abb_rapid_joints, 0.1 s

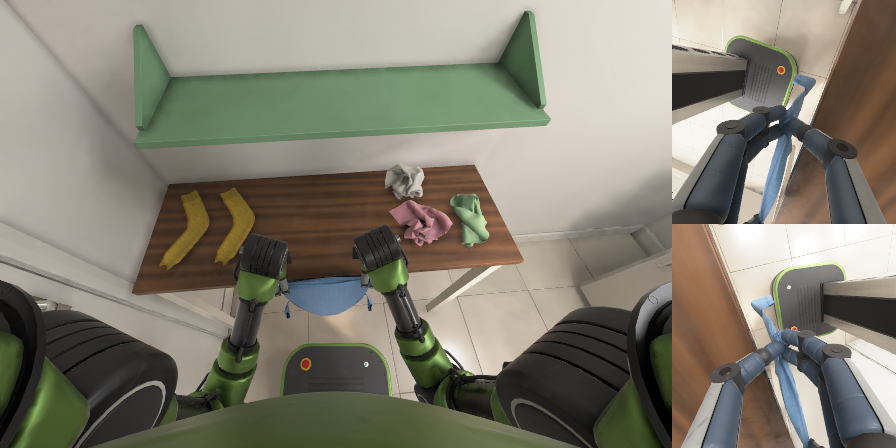R joints -31 -8 136 -16 -106 -155, 334 -88 852, -24 -2 -97, -97 5 24, 0, tips 0 -8 145, 12 6 147, -12 3 147. L joints -21 -15 142 -16 -105 -154, 314 149 852, -24 -2 -97, 95 22 -24, 0, tips 0 8 145, 12 -6 147, -12 -5 147. Torso joints 540. Base. Camera 100 0 1531, 52 0 -85, 0 -100 0
T_ROB_R: MoveAbsJ [-30.5,-8.3,136.2,-16.1,-105.8,-154.6], vmax, fine, tool0;
T_ROB_R: g_MoveTo 0.0;
T_ROB_R: Set_thumb [0.0,-8.4,145.1];
T_ROB_R: Set_index [11.5,5.7,147.2];
T_ROB_R: Set_middle [-11.5,3.4,146.9];
T_ROB_L: MoveAbsJ [-20.7,-15.0,142.0,-16.3,-105.0,-154.3], vmax, fine, tool0;
T_ROB_L: g_MoveTo 0.0;
T_ROB_L: Set_thumb [0.0,8.2,145.2];
T_ROB_L: Set_index [11.5,-6.0,147.4];
T_ROB_L: Set_middle [-11.5,-5.0,146.6];
Set_torso [539.9];
Set_base [0.0,0.0,0.0];

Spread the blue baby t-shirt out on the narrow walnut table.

T_ROB_R: MoveAbsJ [-27.7,-3.6,131.3,-15.0,-104.9,-156.8], vmax, fine, tool0;
T_ROB_R: Set_thumb [0.0,14.9,132.3];
T_ROB_R: Set_index [11.5,-13.6,137.1];
T_ROB_R: Set_middle [-11.5,-15.4,136.7];
T_ROB_L: MoveAbsJ [-17.3,-10.0,137.7,-15.1,-104.8,-157.2], vmax, fine, tool0;
T_ROB_L: Set_thumb [0.0,-15.7,132.1];
T_ROB_L: Set_index [11.5,14.0,136.9];
T_ROB_L: Set_middle [-11.5,13.6,136.7];
